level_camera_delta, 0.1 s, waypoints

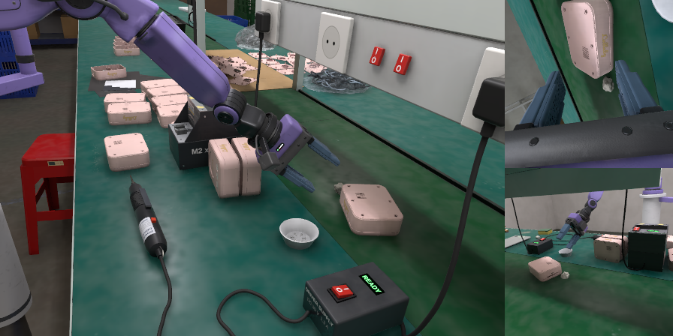R 144 338 622, 80 59 7, -59 81 -8, 60. Camera 441, 2 47 88, 100 -4 0

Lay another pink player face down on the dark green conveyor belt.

R478484507499497506500
